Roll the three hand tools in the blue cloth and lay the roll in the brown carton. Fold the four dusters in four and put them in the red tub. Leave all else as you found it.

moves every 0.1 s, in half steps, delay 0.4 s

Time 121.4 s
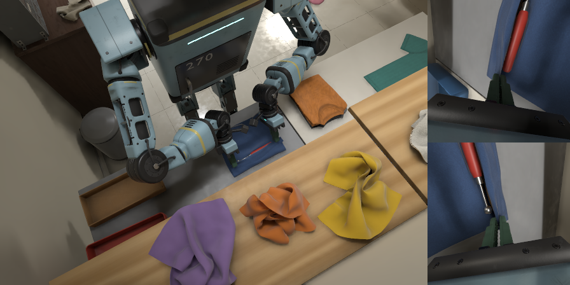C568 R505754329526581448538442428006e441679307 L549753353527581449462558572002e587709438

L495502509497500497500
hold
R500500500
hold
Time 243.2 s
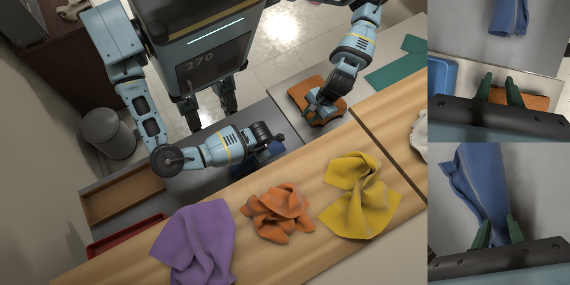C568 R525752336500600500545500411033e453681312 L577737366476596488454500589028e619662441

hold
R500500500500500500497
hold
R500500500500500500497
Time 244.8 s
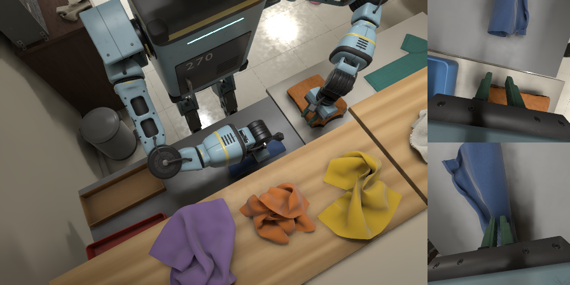C568 R524749336500600500545500411008e452680311 L577737366476596488454500589028e619662441

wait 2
R503500500500500500540
R506502500500500500540
R507502501500500500540
R507502501500500500540
R507500498500500500532
R507500498
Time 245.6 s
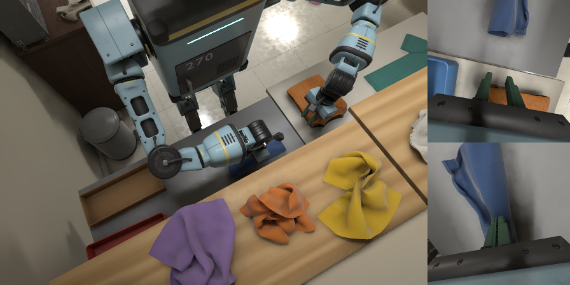C568 R524749336500600500545500411009e452680311 L577737366476596488454500589028e619662441

hold
hold
hold
R500504500
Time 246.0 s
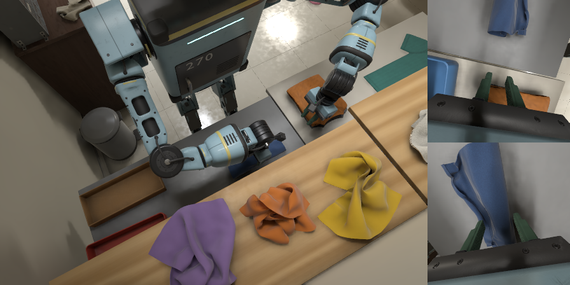C568 R526749336500600500545500411066e453681311 L577737366476596488454500589028e619662441

R500508500
R500512500
R500512500
R500512500
R500510500
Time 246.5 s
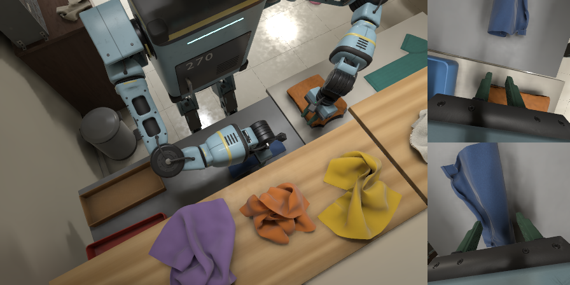C568 R527750335500600500545500411069e454681312 L577737366476596488454500589028e619662441

R500510500
R500512500
R500512500
R500512500
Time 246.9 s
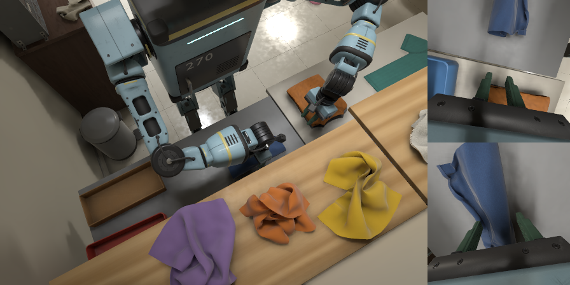C568 R527752335500600500545500411069e454682312 L577737366476596488454500589028e619662441

R500512500
R499512502
R499510502
R500510500
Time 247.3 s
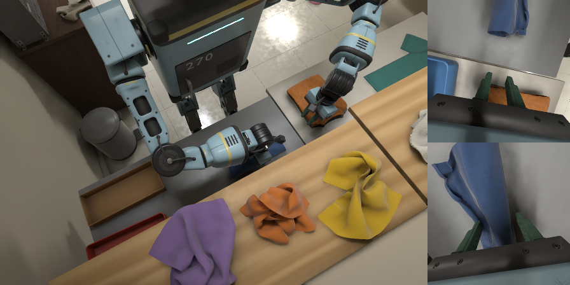C568 R527755335500600500545500411069e454683313 L577737366476596488454500589028e619662441

R501512498
R500512500
R500510500
R500500500
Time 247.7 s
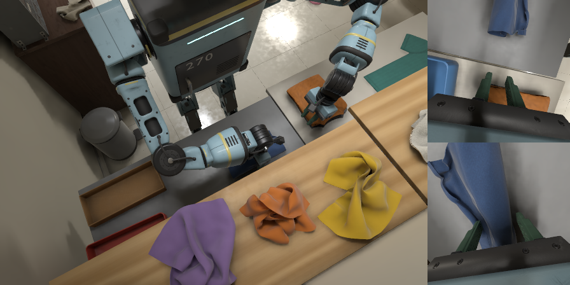C568 R526757336500600500545500411069e454684314 L577737366476596488454500589028e619662441

hold
hold
hold
hold
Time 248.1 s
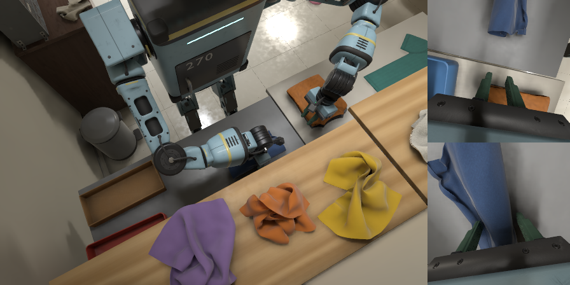C568 R527759336500600501545500411069e454685315 L577736366476596488454500589028e619662441

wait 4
R500500500500500500497
R500500500500500500496
R500500500500500500497
hold
R500500500500500500497
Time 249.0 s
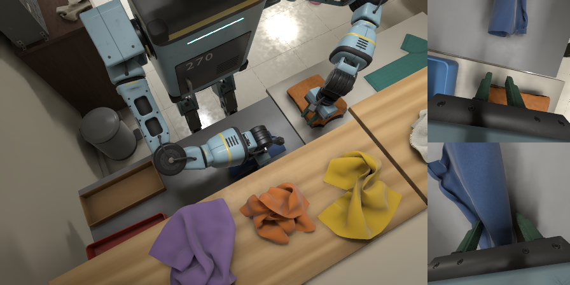C568 R527759336500600500545500411069e454685314 L577737366476596488454500589028e619662441

hold
R500500500500500500497
hold
R500500500500500500497
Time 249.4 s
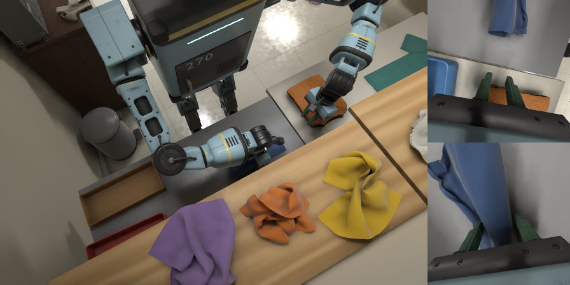C568 R527759336500600500545500411063e454685314 L577737366476596488454500589028e619662441

hold
R500500500500500500497
hold
R500500500500500500497
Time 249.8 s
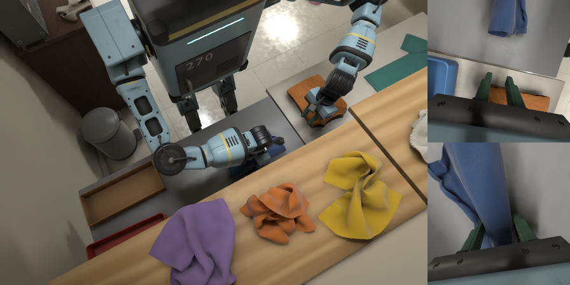C568 R527759336500600500545500411057e454685314 L577737366476596488454500589028e619662441

hold
R500500500500500500497
hold
R500500500500500500497
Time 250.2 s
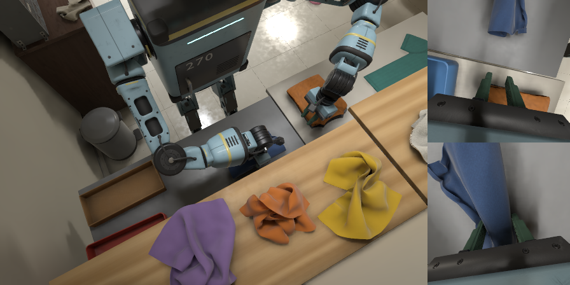C568 R527759336500600500545500411051e454685314 L577737366476596488454500589028e619662441

hold
R500500500500500500497
hold
R500500500500500500497
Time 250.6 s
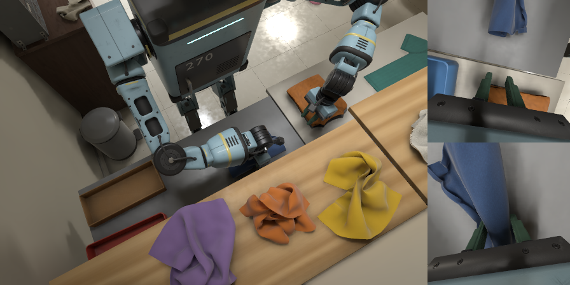C568 R527759336500600500545500411045e454685314 L577737366476596488454500589028e619662441

hold
hold
hold
hold
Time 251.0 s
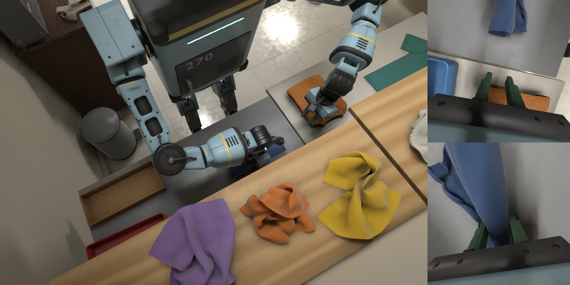C568 R527759336500600500545500411040e454685314 L577737366476596488454500589028e619662441

hold
hold
hold
R500500500500500500497
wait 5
R500498500
R501496498
R501496498
R500496500499500502497
R500496500
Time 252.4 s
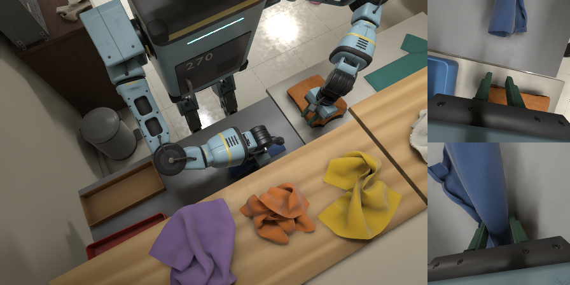C568 R527759336500600500545500411040e454685314 L577737366476596488454500589028e619662441

R500496500
R501496498
R501496498
hold
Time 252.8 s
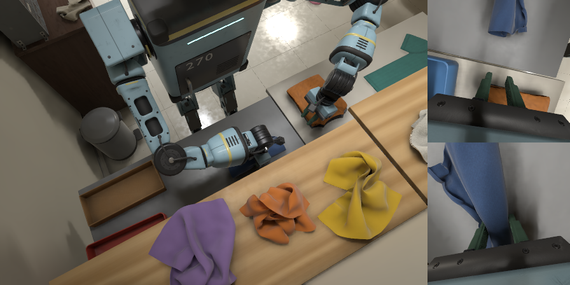C568 R527758336500600500545500411040e454685314 L577737366476596488454500589028e619662441

R500498500
hold
hold
hold
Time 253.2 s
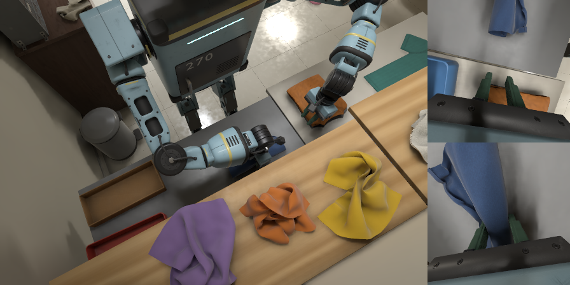C568 R527757335500600500545500411040e455684314 L577737366476596488454500589028e619662441

R500496500
hold
R500496500
R499496502
R500496500
R500496500
R500496500
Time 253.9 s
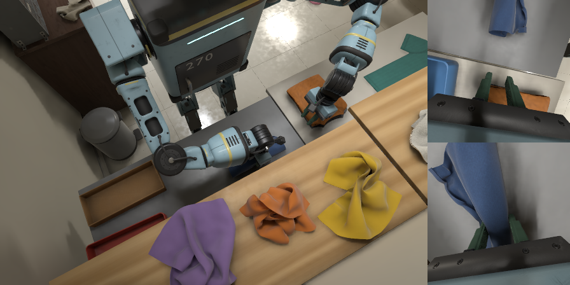C568 R527757335500600500545500411040e455684314 L577737366476596488454500589028e619662441

R500496500
hold
hold
hold
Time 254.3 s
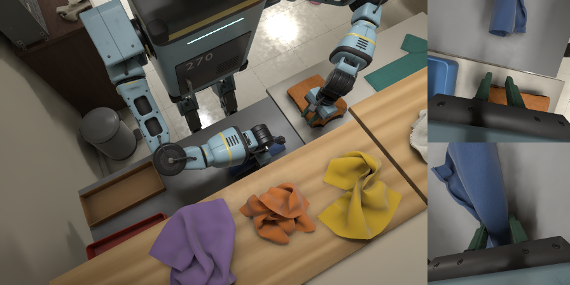C568 R527756335500600500545500411040e454684314 L577737366476596488454500589028e619662441

R499498502
R499496502
R500496500
R501496498
R500496500
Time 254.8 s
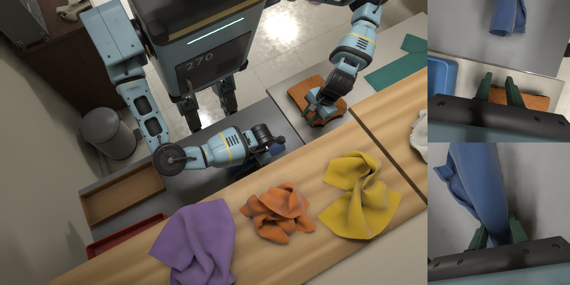C568 R527756335500600500545500411040e454684314 L577737366476596488454500589028e619662441

hold
R500496500
hold
hold
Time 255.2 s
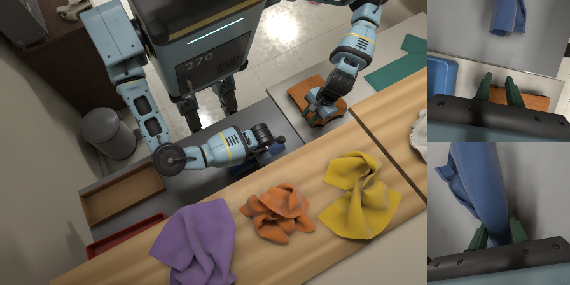C568 R527755335500600500545500411040e454683313 L577737366476596488454500589028e619662441

hold
hold
hold
hold
